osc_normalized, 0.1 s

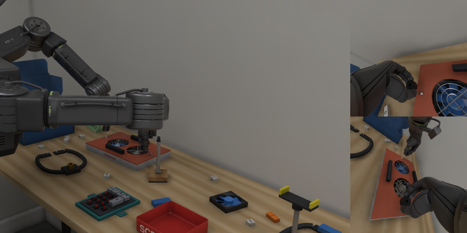R 565 -21 67, 0 -1 -100, 37 93 0, 19, tips 13 24 104, 20 55 105, 6 55 105, -9 35 47, -18 35 43. L 550 219 67, -1 0 -100, -60 -80 0, 19, tips 13 -23 104, 20 -54 105, 6 -55 105, -9 -36 47, -18 -35 43. Base. Camera -202 -1167 629, 59 75 -31, 79 -61 3

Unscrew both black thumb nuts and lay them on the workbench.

[-0.118, 0.035, -0.019, -0.003, -0.004, -0.107, 0.91, 0.000, 0.000, 0.000, 0.000, 0.000, 0.000, 0.000, 0.000, 0.000, 0.000, 0.000, 0.000, 0.000, 0.000, 0.000, 0.022, 0.053, -0.020, -0.008, 0.003, -0.071, 0.92, 0.000, 0.000, 0.000, 0.000, 0.000, 0.000, 0.000, 0.000, 0.000, 0.000, 0.000, 0.000, 0.000, 0.000, 0.000, 0.000, 0.000, 0.000]
